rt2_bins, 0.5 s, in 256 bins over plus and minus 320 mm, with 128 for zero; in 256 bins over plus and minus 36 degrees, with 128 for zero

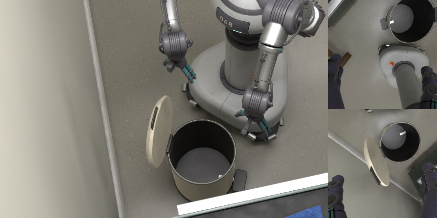R 320 -57 780, 0 0 -100, 0 100 0, 83, tips 0 -50 96, 8 49 97, -8 49 97. L 340 203 752, 0 0 -100, 0 -100 0, 83, tips 0 50 96, 8 -49 97, -8 -49 97. Camera 863 407 2223, -27 -28 -92, -55 83 -9

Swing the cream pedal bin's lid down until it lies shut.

0 117 117 139 128 128 128 0 128 128 128 128 128 128 128 128 128 128 128 128 128 128 128 0 128 128 128 128 128 128 128 128 128
